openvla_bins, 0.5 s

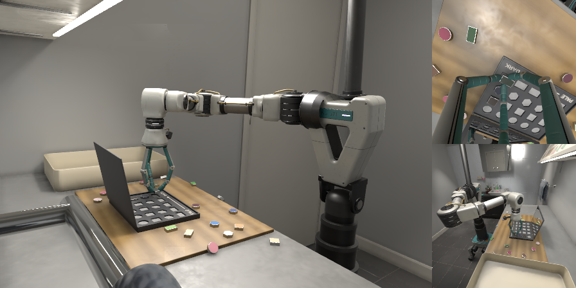R -206 147 1059, -4 98 18, 56 17 -81, 16, tips 0 -13 198, 15 8 199, -12 6 199. Base. Camera 1228, 4 -98 -18

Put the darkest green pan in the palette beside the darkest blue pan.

127 138 130 128 124 129 2 128 128 128 129 128 128 127 128 128 128 128 128
